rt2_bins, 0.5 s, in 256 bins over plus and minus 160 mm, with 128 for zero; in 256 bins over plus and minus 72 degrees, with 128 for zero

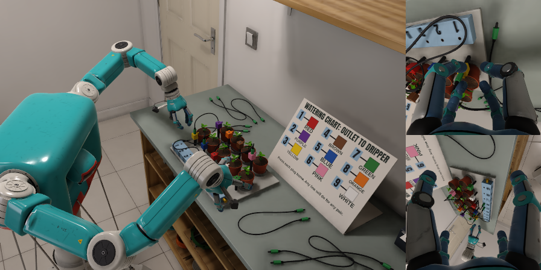R 603 -138 249, 25 60 -76, -96 24 -12, 126, tips 0 -73 123, 72 0 123, 0 72 123, -72 0 123. L 424 355 112, 32 -13 -94, -88 33 -34, 32, tips 0 23 123, 22 0 123, 0 -23 123, -22 0 123. Base. Camera 603 -938 1003, -6 81 -59, 100 8 0

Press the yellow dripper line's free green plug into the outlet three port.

0 128 128 128 128 128 128 0 128 128 128 128 128 128 128 128 128 128 128 128 106 134 72 115 143 126 174 128 128 128 128 128 128 128 128 128 128 128 128 128 128 128
